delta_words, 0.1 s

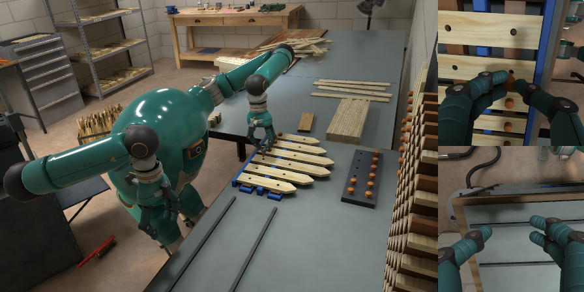R -191 546 580, 0 100 0, 46 0 89, 48, tips 0 -33 145, 12 32 147, -12 32 146. L 102 594 992, 6 100 -3, -88 6 47, 7, tips 0 12 145, 12 -12 146, -12 -12 146. Base. Camera 691, -5 50 86, 100 9 0

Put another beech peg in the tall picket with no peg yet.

R right 0 close 1t500500500i500499500m500500500 L down 10 away 2 tipnear 1 close 7t500490495i500508496m500509496 B500500500
